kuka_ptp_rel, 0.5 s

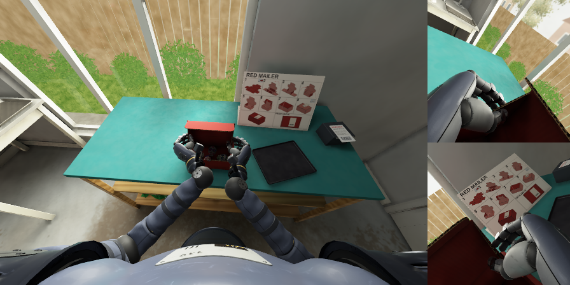R joints -4 11 -40 118 -60 -61 137, 502 -79 959, 85 42 -31, 46 -88 9, 16, tips 15 31 125, 21 61 125, 4 63 125, -13 63 122, -28 65 110. L joints 6 9 -46 112 -64 -83 147, 522 110 967, 95 -15 -28, -16 -99 -2, 0, tips 15 -41 123, 21 -55 125, 4 -55 125, -12 -52 122, -27 -52 109. Torso joints 745. Base. Head 0 53. Camera 125 0 1448, 61 0 -80, 0 -100 0

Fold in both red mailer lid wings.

R: PTP_REL {A1 -3.58, A2 2.26, A3 -1.72, A4 -6.46, A5 -17.07, A6 4.87, A7 18.63}
R: GRIP(15.1)
R: SET_index({index_x 0.1, index_y 1.1, index_z 0.5})
L: PTP_REL {A1 -3.42, A2 2.57, A3 -2.79, A4 -4.41, A5 -9.44, A6 2.66, A7 14.16}
